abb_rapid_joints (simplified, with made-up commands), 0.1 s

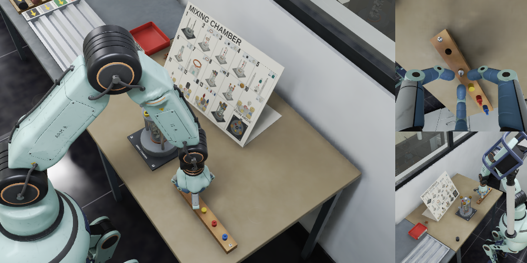R joints 21 28 124 11 19 29, 341 -141 49, 0 0 -100, 50 -86 0, 26, tips 0 -21 132, 18 10 133, -18 11 133. Torso joints 219. Base. Camera -9 -684 1235, 33 49 -81, 82 -57 -1
MoveAbsJ [20.5,28.1,124.1,11.3,18.9,28.9], v10, fine, tool0;
g_MoveTo 26.0;
Set_thumb [0.0,-21.4,132.2];
Set_index [18.1,10.3,132.7];
Set_middle [-17.7,10.8,132.6];
Set_torso [218.8];
Set_base [0.0,0.0,0.0];

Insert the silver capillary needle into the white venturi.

MoveAbsJ [20.5,30.8,123.6,12.6,16.7,27.4], v150, fine, tool0;
g_MoveTo 26.4;
Set_index [18.8,10.0,132.8];
Set_middle [-17.6,10.8,132.6];
Set_base [0.1,0.1,0.0];
